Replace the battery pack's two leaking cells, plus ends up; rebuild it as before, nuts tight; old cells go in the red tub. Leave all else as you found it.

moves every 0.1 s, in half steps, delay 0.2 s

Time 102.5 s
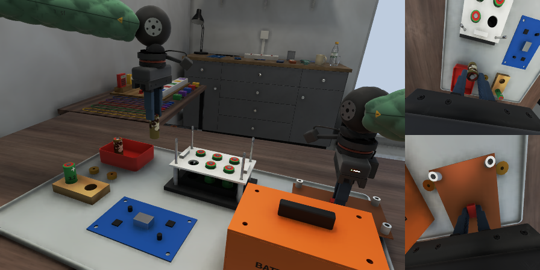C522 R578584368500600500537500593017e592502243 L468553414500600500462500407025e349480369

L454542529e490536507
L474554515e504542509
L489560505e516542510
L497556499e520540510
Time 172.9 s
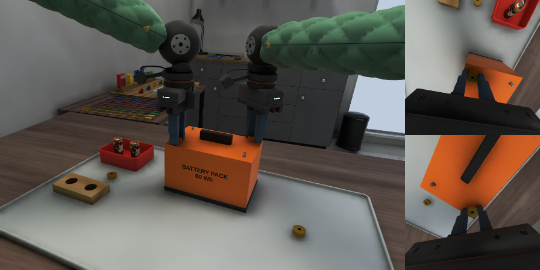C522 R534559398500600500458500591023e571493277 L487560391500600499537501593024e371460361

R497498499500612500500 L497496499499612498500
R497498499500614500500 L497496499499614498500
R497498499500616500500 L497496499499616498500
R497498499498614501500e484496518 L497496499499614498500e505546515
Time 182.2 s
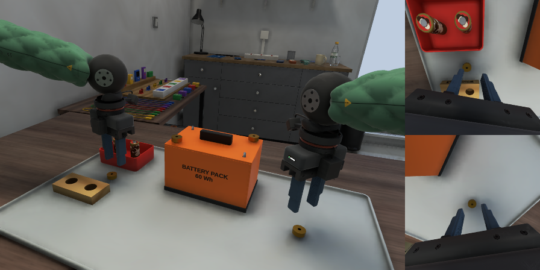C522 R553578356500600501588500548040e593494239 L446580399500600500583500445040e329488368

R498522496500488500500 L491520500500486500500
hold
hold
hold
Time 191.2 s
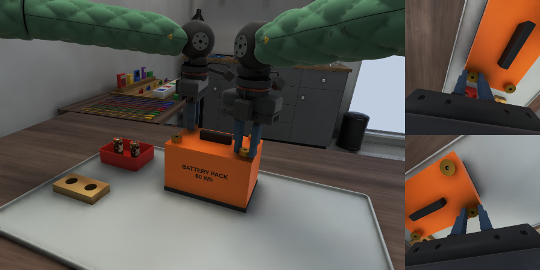C522 R525559376500600500581500442024e577477263 L496559413500600500475500403023e376491370

R496498497500614500500e483488519 L497500499500606500510
R496498497500616500500 L497500499500572500500
R495498498500604500510 L497500499500522500500
R496498497500572500509 L497496499500462500500
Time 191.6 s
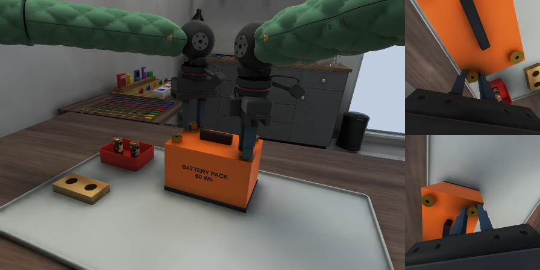C522 R525559376500600500501500400024e575472263 L496559414500600500409500459033e376494371

R496498497500522500500 L496494497500412500500e521496497
R497498499500460500500 L496496497500392500500
R497496499500412500500e501528515 L499496498502386499500
R497498499500390500500 L499496498502384499500
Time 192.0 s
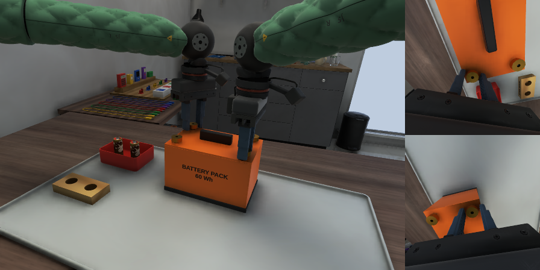C522 R525559376500600500464500407033e573469263 L496559414500600500429500430033e376494371

R497494499500384500500 L497494499500384500500
R497496499500384500500 L496496497500384500500e522496496
R497498499500386500500 L496498497500386500500
R497496499502386499500e501530515 L499496498502386499500
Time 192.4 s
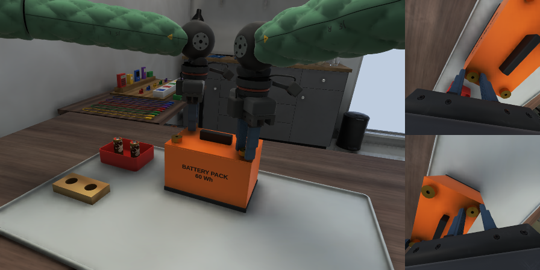C522 R525559376500600500531500405033e575474263 L496559414500600500494500400033e376491370

R496496497500386500500 L497496499502386499500
R497494499500386500500 L497496499502386499500
R499496498500386500500e501530515 L497498499500386500500e522498494
R497498499500386500500 L499496498499386498500
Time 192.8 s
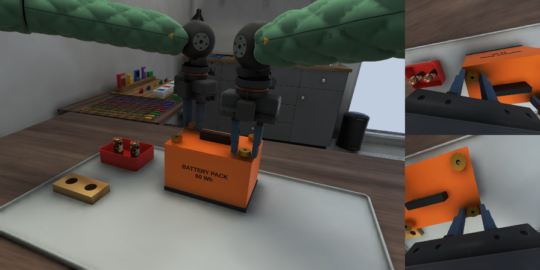C522 R525559376500600500595500469033e577478263 L496559413499600501577501437033e377487369

R497498499500388500500 L497494499502388499500
R497496499500386500500e498526514 L496496500502386499500e523492493
R497496499500386500500 L496496497500386500500
R497496499500384500500 L497496499500386500500
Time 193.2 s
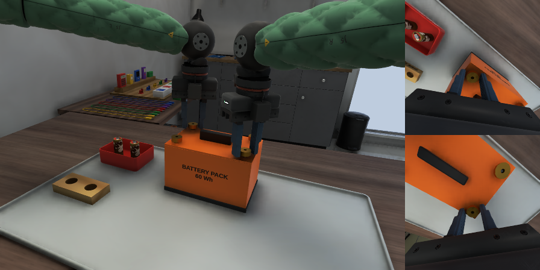C522 R525559376500600500587500549033e579483263 L496559414500600501599500514033e378483368

R497498499500384500500e498526514 L497498499500384500500
R497498499500386500500 L497496499502384499500
R497496499500388500500 L496494497502394499481
R498496496500386500500e499526512 L496496497499430498500
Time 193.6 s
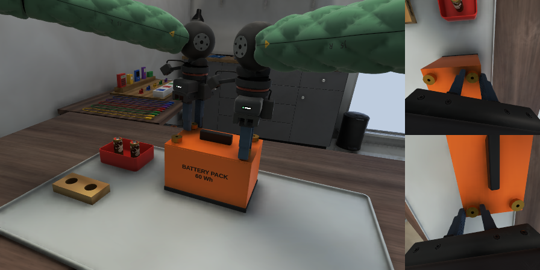C522 R525559376500600500521500598033e579486263 L496559414499600500556500583033e380478366

R497496499500392500481 L499498498499478498500
R497498499500430500500 L497498499500540500500
R497498499500478500500 L497498499500588500500
R497494499500538500500e491498513 L497498499500610500500e511538508
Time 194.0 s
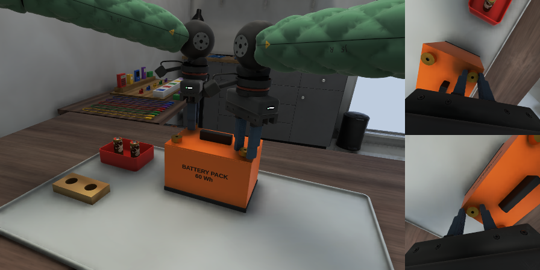C522 R525558376500600500453500588033e580489263 L496559413500600500519500598023e380475365

R497494499500586500500 L497498499500614500500
R497494499500610500500 L497498499500616500500
R497494499499614498500e489492514 L497498499500614500500
R497494499499616498500 L497498499500616500500
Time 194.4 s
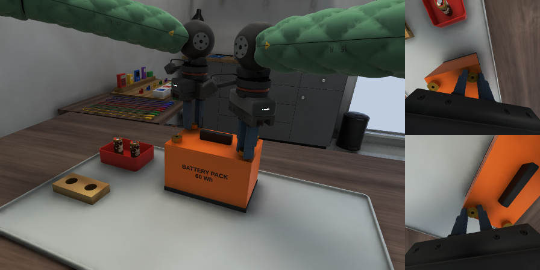C522 R525559376500600500479500598023e580489263 L496559413500600500584500554023e379479367

R497494499500616500500 L497498499500616500500
R496494497500614500500e489492514 L497498499500614500500
R498494496500614500500 L497498499501614502500
R496494497500612500500 L497498499501612502500e517532503
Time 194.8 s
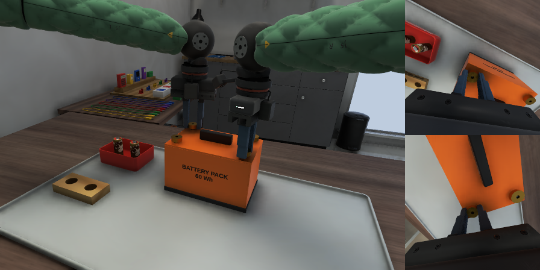C522 R525559376500600500560500580023e579486263 L496559413500600500596500473023e377484368

R496494497499614498500 L497498499500614500500
R496494497499616498500e485486516 L497498499500616500500
R496494497500616500500 L497498499500616500500
R496494497500616500500 L497498499500616500500e519528502
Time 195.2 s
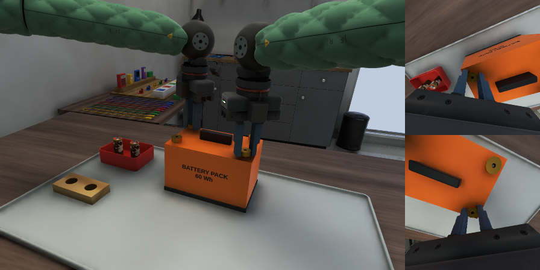C522 R525559376500600500599500511023e578482263 L496559413500600500546500411023e377488369

R496494497500612500500 L497498499500612500500
R496494497500612500500e484484517 L497498499501612502500
R496494497500612500500 L497498499501612502500
R496496497500616500500 L497498499500616500500
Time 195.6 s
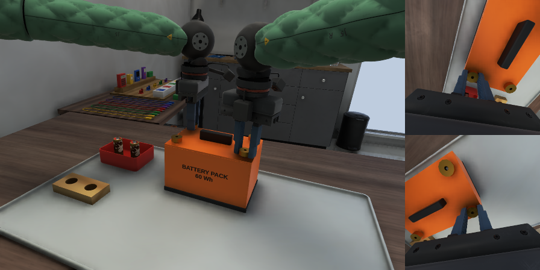C522 R525559376500600500575500434023e577478263 L496559413500600500465500406023e376491370

R496496497500616500500 L497498499500608500510
R496496497500614500500e480480518 L497498499500570500500
R495496498500606500510 L497498499500530500500
R495496498499568498500
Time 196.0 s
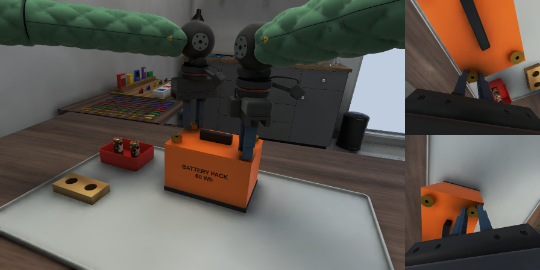C522 R525559376500600500500500400023e575473263 L496559413500600501409500459023e376495371

R496494497499532498500
hold
R499496498
hold
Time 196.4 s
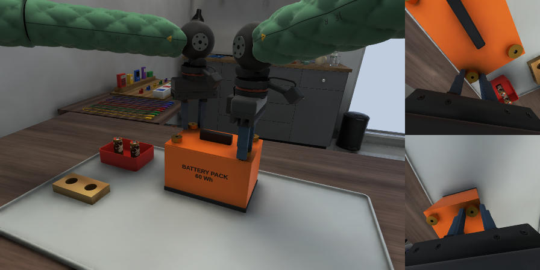C522 R525559376501600500459500409033e573468264 L496559414500600501406500465033e376495371

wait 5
R497496499
hold
hold
R497496499500454500500 L497498499500454500500e521502497
R497496499500408500500 L497498499500408500500
R497496499500386500500 L497494499500388500500
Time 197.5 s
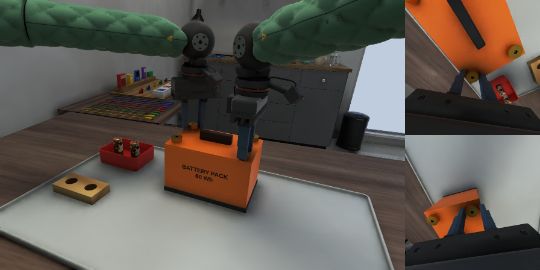C522 R525559376501600500459500409033e573468263 L496559414500600501406500465033e376495371

R497498499500388500500 L498496496499388498500
R497498499500386500500e504536514 L497496499501386497500
R496498497500384500500 L497496499502384499500e518498496
R496494497500384500500 L497496499500384500500
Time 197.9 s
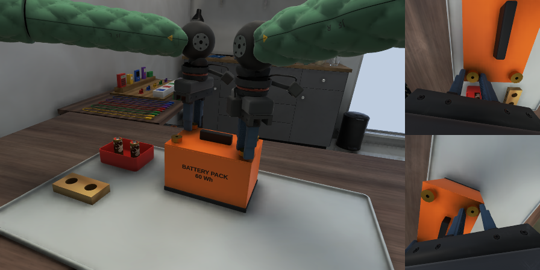C522 R525558376500600500521500402033e575474263 L496559414499600500445500417033e376493370

R499496498500386500500 L498496496500386500500
R500498500500386500500e501532515 L497498499500386500500e522494494
R497498499500388500500 L497496499502386499500
R495496498500386500500 L497494499502386499500
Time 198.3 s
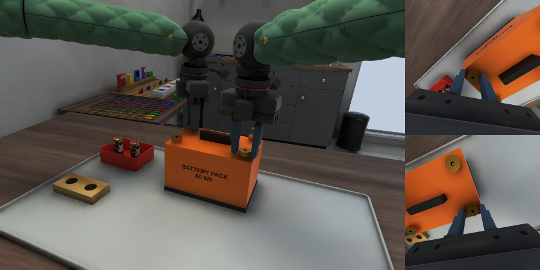C522 R525558376500600500592500460033e577479263 L496559413500600500536500407033e377490370

R496496497500388500500e500530513 L496498497500388500500
R497496499500388500500 L497496499500388500500
R497498499499384498500e496522515 L497496499500384500500
R497498499500384500500 L497496499502386499500
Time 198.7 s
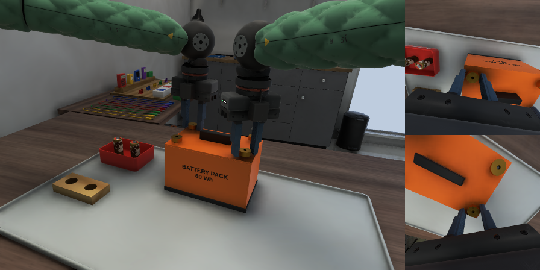C522 R525558376500600500592500540033e579483263 L496559413500600500593501463033e377485369

R497496499500386500500 L496498497502388499500e523492493
R499496498500386500500 L497496499502386499500
R497496499500388500500e496522515 L497494499499386498500
R497498499500388500500 L497496499499388498500
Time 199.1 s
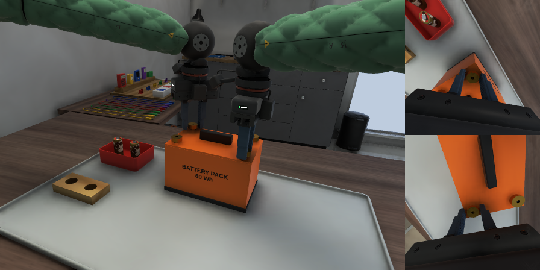C522 R525559376500600500531500595033e580486263 L496559413499600501590500545033e379481367

R497496499500394500481 L497496499500394500481
R499498498500430500500 L499498498500430500500
R499496498500478500500 L498498496500478500500
R497496499499538498500e490500516 L497496499500538500500
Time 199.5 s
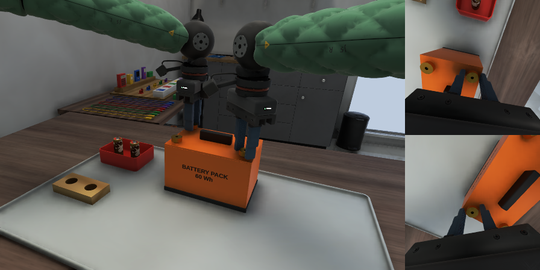C522 R525559376500600500453500588033e580490263 L496559414500600500530500596033e380476366

R497496499499586498500 L496496500500586500500
R497496499500610500500e489492514 L496496500500610500500
R497496499500614500500 L496496500500614500500
R496496497500614500500 L497496499500614500500e512536507
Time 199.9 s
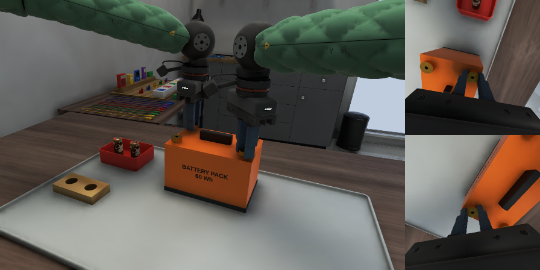C522 R525559376500600500470500595023e580489263 L496559413500600500547500588023e380478366

R496496497500612500500 L497496499500612500500
R496496497500614500500e489490514 L497498499500614500500
R496496497500614500500 L497498499500614500500
R496496497500614500500 L497498499500614500500
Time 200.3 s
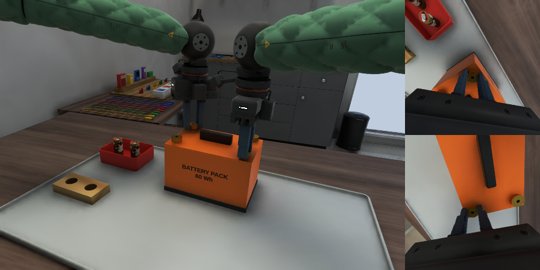C522 R525559376500600500551500586023e579486263 L496559413500600501597500525023e378482368

R496496497500616500500e487492515 L497498499498614501500
R496496497500614500500 L497498499499614503500
R496496497500614500500 L497498499500616500500e517530503
R496496497500612500500 L497498499500612500500
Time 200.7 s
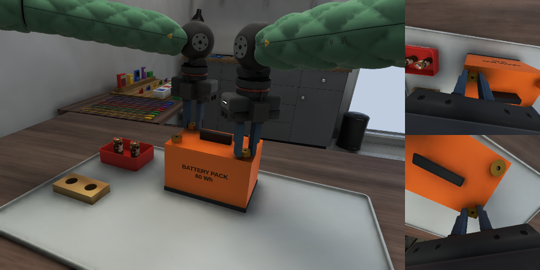C522 R525559376500600500598500521023e578482263 L496559413500600500584500445023e377487369

R496496497500612500500e485486516 L497498499500612500500
R495496498500614500500 L497498499500614500500
R495496498500612500500 L497498499500612500500
R495496498500614500500e484490518 L497498499500614500500
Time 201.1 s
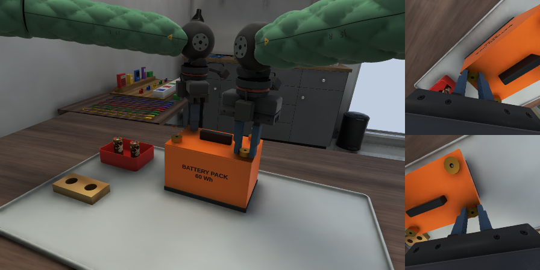C522 R525559376500600500581500441023e577478263 L496559413500600500515500401023e376490370

R495496498500616500500 L497498499500616500500
R495496498500614500500e482484518 L497498499500614500500
R495496498500606500510 L497498499500606500510
R495496498500568500500 L497498499500568500500e520516500
